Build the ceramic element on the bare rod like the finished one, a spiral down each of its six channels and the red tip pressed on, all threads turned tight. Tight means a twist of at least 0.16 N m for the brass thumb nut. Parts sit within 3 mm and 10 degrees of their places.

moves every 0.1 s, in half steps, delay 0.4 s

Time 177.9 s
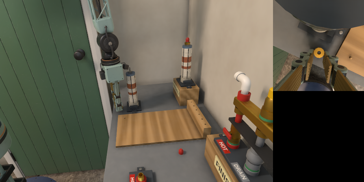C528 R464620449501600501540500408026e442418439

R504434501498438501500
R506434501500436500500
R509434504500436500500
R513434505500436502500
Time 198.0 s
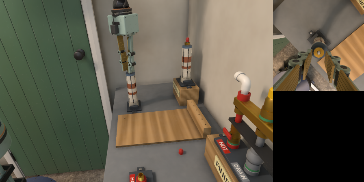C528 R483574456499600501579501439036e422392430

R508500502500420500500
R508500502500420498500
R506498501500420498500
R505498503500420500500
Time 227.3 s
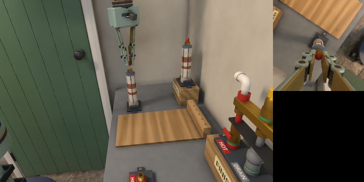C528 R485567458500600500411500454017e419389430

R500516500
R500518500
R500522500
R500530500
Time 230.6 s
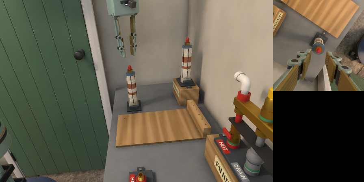C528 R485550458500600500412500453040e410380426

hold
hold
hold
hold
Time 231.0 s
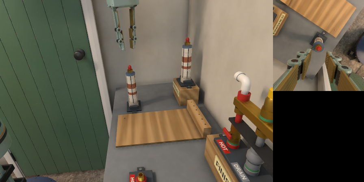C528 R485547459500600500412500453040e409379426

hold
hold
hold
hold
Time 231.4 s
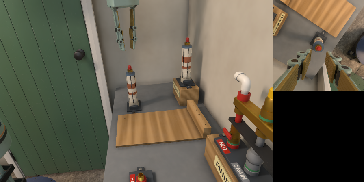C528 R485547458499600500411499453040e409379426

hold
hold
hold
hold
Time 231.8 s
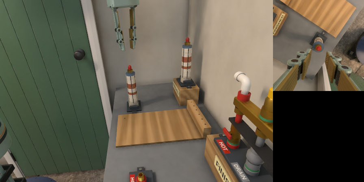C528 R485547459499600500412499453040e409379426

done
